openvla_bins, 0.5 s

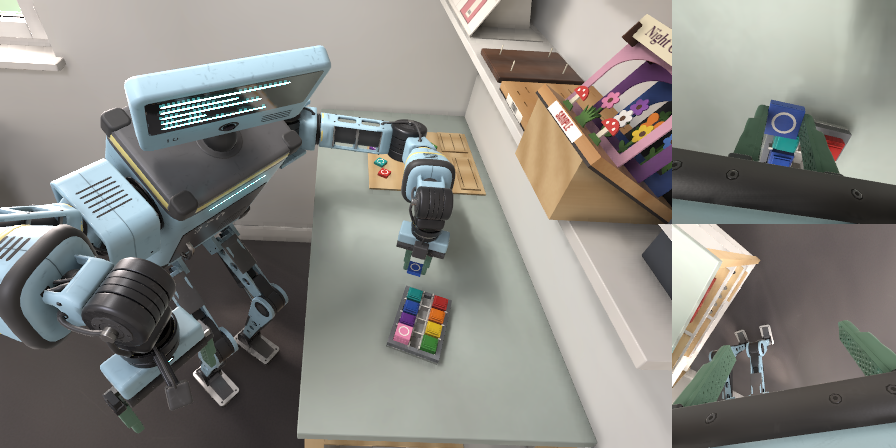R -227 231 586, -5 72 70, -62 52 -58, 110. L 196 105 1031, -5 72 70, 95 26 -20, 33. Base. Camera 856, 5 -72 -70

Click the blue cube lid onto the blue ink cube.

128 128 128 128 128 128 255 117 179 86 127 132 133 0 128 128 128
